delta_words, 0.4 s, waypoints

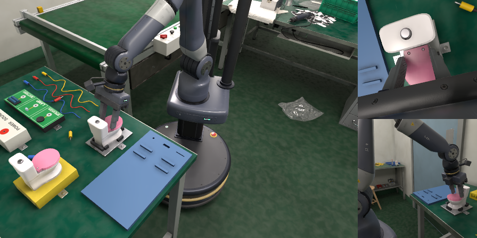R -208 626 618, -21 93 -31, -83 0 56, 42. Base. Camera 1513, 4 69 72, 100 -6 0

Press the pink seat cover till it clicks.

R right 1 down 11 away 1 tipaway 0 B500500500
